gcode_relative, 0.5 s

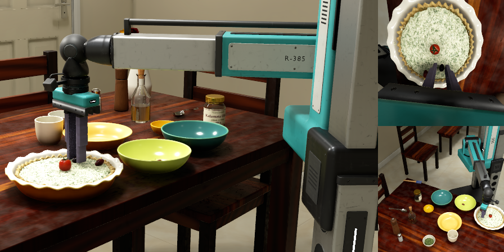R 232 719 825, 0 0 -100, 74 67 0, 27. Camera -1242 608 1307, 96 -11 -26, -11 -99 3

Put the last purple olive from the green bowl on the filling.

G91 G1 X18.8 Y-42.3 Z39.5
